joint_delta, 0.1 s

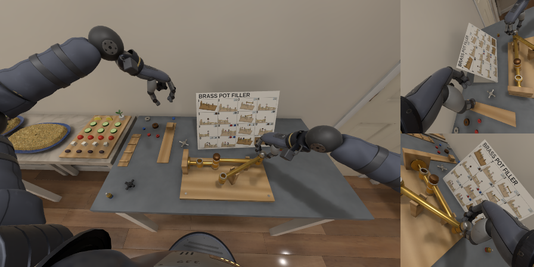R joints 68 65 -76 122 67 -54 21, 481 -195 145, 0 1 -100, 78 62 0, 16, tips 9 32 123, 25 61 125, 6 66 126, -10 42 57, -22 42 51. L joints 100 60 -83 103 100 -67 -1, 540 220 322, 0 -1 -100, -71 71 0, 34, tips 15 -22 124, 24 -71 125, 6 -71 126, -10 -41 65, -21 -39 59. Torso joints 760. Base. Camera 128 13 611, 67 11 -73, 16 -99 0

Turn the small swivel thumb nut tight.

R493494505523422462632485t513525490i497491497m499483493r500501499l500500500 L500499500500499500501500t500500500i500500500m500499500r500500500l500500500 B500500500
